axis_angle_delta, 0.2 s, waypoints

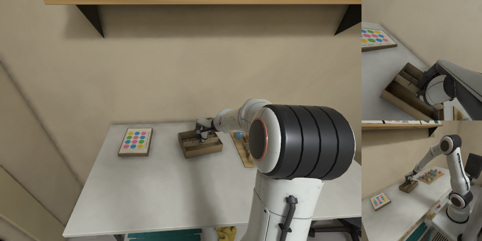R 679 8 71, 9 7 -99, 97 23 10, 0, tips 21 57 176, 34 76 178, 9 75 178, -14 61 80, -31 59 72. Base. Camera 28 152 699, 80 -4 -60, -5 -100 0

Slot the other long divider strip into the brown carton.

position: 0.1 0.0 -0.1; rotation: 0.02 1.00 0.00 0.8; thumb: 0.0 0.9 -0.3; index: -0.1 -0.5 -0.2; middle: 0.0 -0.5 -0.2; ring: 0.0 0.0 -0.1; little: 0.1 0.0 0.0
base: 0.0 0.0 0.0
